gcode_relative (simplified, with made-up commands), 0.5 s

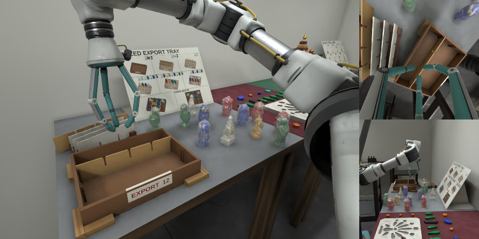R 571 -26 114, -16 6 -99, -93 33 17, 27, tips 0 -19 199, 18 10 199, -18 10 199. Base. Camera 197 229 320, 53 -74 -41, -81 -58 -1

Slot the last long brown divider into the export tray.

G91 G1 X120.7 Y-19.3 Z-4.6 A-0.1 B-0.9 C10.1 S27.6
